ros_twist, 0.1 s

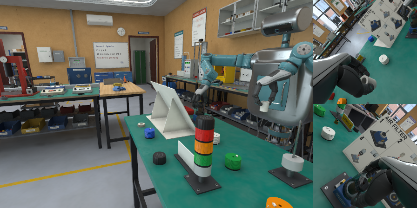R 494 -188 115, -1 0 -100, 97 24 -1, 66, tips 15 7 124, 24 87 126, 7 87 126. L 447 220 225, 0 0 -100, -94 34 0, 21, tips 15 -29 124, 21 -63 124, 4 -67 125. Base. Camera 1084 731 398, -29 -92 -25, -95 31 -2

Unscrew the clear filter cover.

right_twist: {linear: {x: -0.002, y: 0.007, z: -0.007}, angular: {x: 0.03, y: -0.02, z: -2.05}}
right_gripper: {position: 0.065}
right_thumb: {thumb_x: 0.000, thumb_y: 0.000, thumb_z: 0.000}
right_index: {index_x: 0.000, index_y: 0.000, index_z: 0.000}
right_middle: {middle_x: 0.000, middle_y: 0.000, middle_z: 0.000}
left_twist: {linear: {x: 0.000, y: 0.000, z: 0.000}, angular: {x: 0.00, y: 0.00, z: 0.00}}
left_gripper: {position: 0.006}
left_thumb: {thumb_x: 0.000, thumb_y: 0.000, thumb_z: 0.000}
left_index: {index_x: 0.000, index_y: 0.000, index_z: 0.000}
left_middle: {middle_x: 0.000, middle_y: 0.000, middle_z: 0.000}
cmd_vel: {linear: {x: 0.000, y: 0.000}, angular: {z: 0.00}}
